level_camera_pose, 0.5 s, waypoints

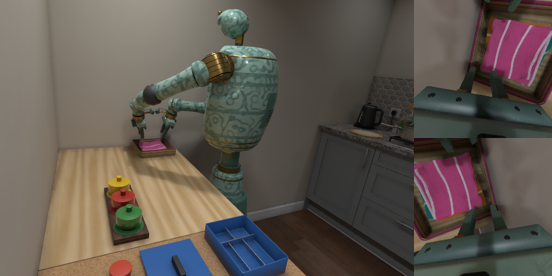R -236 439 1513, -34 92 19, -41 -33 85, 33. L -355 442 1444, 3 92 39, 48 33 -81, 33. Base. Camera 537, 3 28 96, 99 -10 0
R441610628466592519459467585033 L411611611503592539548533419033 B500500500

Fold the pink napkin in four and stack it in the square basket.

R444602622471595510456477587042 L414603605509595529548522415042
